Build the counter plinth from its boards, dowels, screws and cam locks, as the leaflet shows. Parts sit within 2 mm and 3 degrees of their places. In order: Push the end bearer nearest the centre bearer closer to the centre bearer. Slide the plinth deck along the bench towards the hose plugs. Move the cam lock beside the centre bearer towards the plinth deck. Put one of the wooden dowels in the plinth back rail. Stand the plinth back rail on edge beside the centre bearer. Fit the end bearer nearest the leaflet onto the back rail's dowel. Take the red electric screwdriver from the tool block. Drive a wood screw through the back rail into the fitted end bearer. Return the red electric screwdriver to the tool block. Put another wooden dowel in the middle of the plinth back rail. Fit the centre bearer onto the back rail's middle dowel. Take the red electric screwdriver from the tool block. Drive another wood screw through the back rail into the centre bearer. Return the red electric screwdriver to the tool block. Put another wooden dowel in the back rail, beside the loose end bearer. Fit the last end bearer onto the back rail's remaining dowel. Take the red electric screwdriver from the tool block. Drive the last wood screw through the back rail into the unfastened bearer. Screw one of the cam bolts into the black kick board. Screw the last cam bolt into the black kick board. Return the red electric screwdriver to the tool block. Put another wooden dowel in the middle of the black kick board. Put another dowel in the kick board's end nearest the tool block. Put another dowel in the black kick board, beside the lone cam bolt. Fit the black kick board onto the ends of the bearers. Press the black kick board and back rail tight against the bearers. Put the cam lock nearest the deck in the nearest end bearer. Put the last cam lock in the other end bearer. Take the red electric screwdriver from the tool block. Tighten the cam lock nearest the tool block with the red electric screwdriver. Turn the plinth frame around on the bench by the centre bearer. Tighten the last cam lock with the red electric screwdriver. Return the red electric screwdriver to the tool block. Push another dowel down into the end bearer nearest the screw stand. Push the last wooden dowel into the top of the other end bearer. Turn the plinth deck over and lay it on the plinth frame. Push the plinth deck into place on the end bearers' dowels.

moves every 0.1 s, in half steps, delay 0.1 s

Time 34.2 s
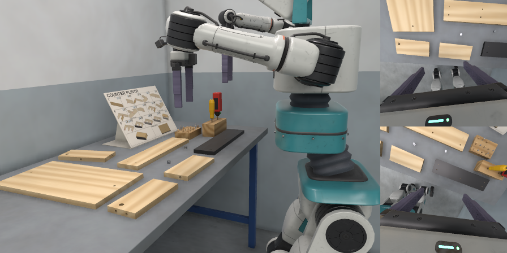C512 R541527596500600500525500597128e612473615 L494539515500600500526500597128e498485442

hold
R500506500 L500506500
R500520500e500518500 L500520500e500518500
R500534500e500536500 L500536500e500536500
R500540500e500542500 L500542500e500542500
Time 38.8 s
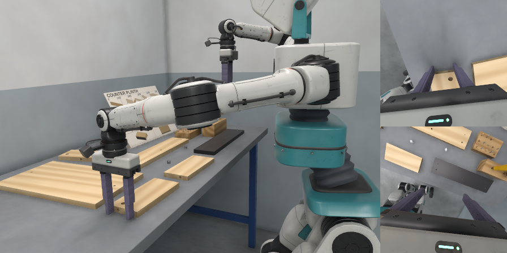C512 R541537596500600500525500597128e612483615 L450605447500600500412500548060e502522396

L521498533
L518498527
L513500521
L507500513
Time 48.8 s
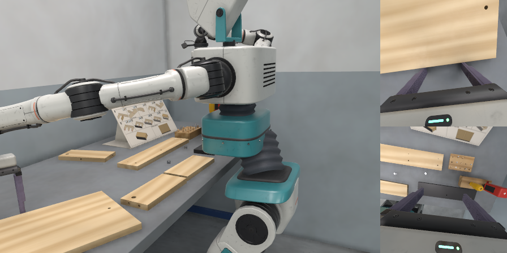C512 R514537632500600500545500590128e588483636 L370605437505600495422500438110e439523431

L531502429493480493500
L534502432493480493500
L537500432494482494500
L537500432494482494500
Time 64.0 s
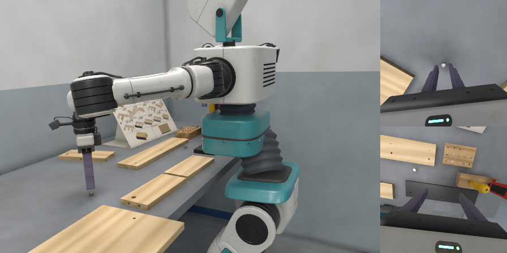C512 R521560639500600499545500590090e596498638 L419597481501600500469501595032e449519413

R436558529501500501460
R431562529501500501470
R431562529 L500500500
R432562528
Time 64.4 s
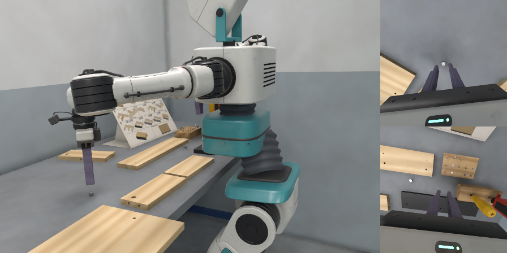C512 R508573644501600500545500589020e581487640 L419594481501600500469501595032e449518413

R435560528
R455540520
R480514508
hold
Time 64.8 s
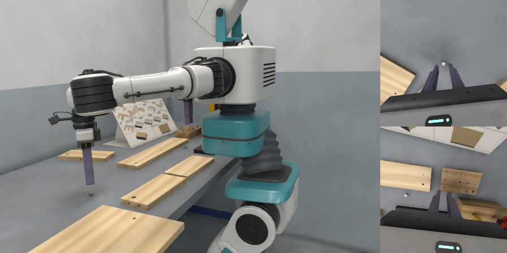C512 R496585650501600500545500589020e563486641 L419594481501600499469501595032e449518413

hold
hold
hold
R500518500
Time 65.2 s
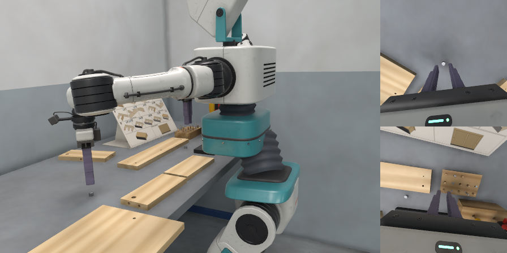C512 R495585650500600500545500589020e563486641 L419594481501600500469501595032e449518413

R499534501
R499536501
R500530500500498500500
R501524501
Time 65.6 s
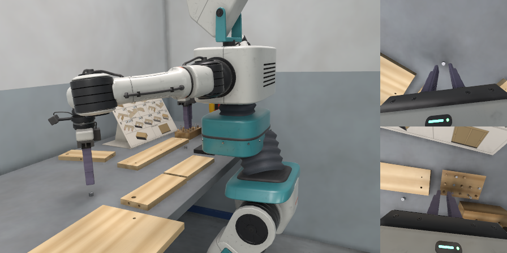C512 R495591650500600500545500590020e561488642 L419594481501600500469501595032e449518413

R499518501
R500516500
R500514500
R500510500
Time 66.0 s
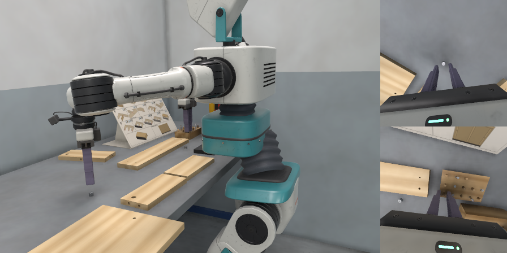C512 R495596650500600500544500590020e559489642 L419594481501600500469501595032e449518413

hold
hold
R500500500500500500480
hold
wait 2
